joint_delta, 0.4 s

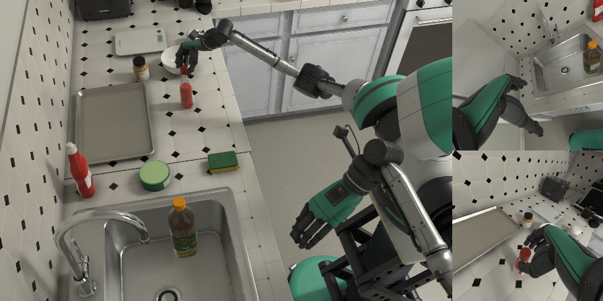R joints 43 57 4 67 36 -74 47, 549 -661 180, 38 19 -90, 45 -89 0, 38, tips 15 20 124, 21 73 125, 4 73 125, -12 70 122, -28 71 110. L joints 133 49 -84 129 -84 105 -86, 342 120 337, 0 0 -100, -96 -29 1, 96, tips 15 12 123, 21 -106 124, 4 -106 125, -13 -107 122, -28 -104 102. Torso joints 308. Camera 628 577 1170, -12 -64 -76, -98 19 -1

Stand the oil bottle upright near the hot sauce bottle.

R500500500500500500500509t500496500i500505500m500504500r500508500l499509500
